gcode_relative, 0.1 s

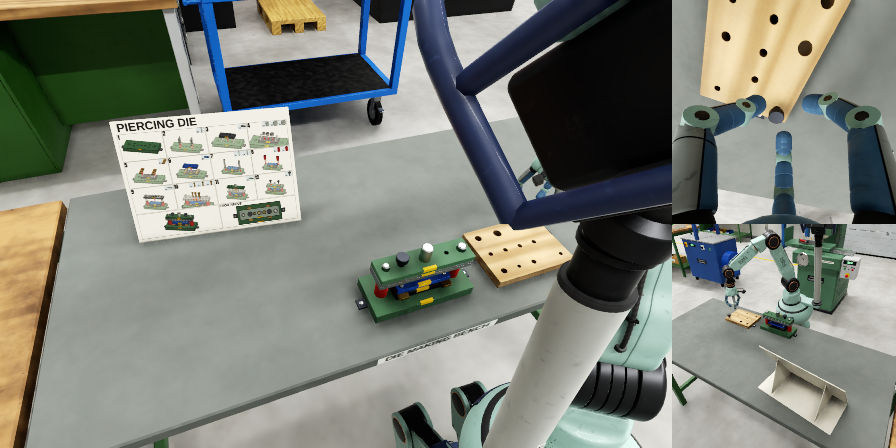R 355 -253 138, 1 0 -100, 99 -12 1, 40, tips 0 -28 147, 25 14 147, -24 14 146. Base. Camera -116 460 759, 64 -25 -73, -34 -94 3

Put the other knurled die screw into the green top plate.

G91 G1 X2.6 Y-15.6 Z-5.3 A0.2 B0.4 C4.4 S40.1
